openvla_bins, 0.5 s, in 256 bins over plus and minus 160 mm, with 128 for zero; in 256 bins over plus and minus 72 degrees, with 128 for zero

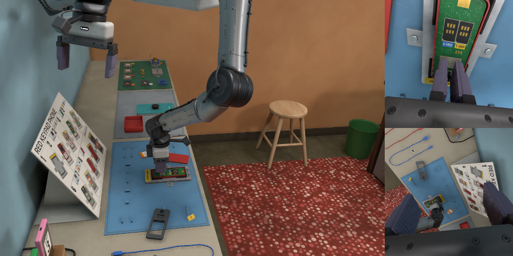R -236 -136 776, -16 92 34, -98 -18 1, 94. L -116 145 1268, -2 88 47, 16 47 -87, 9. Base. Camera 771, 2 -88 -48

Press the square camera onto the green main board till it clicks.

128 128 128 128 128 128 255 129 133 130 128 128 128 19 128 128 128
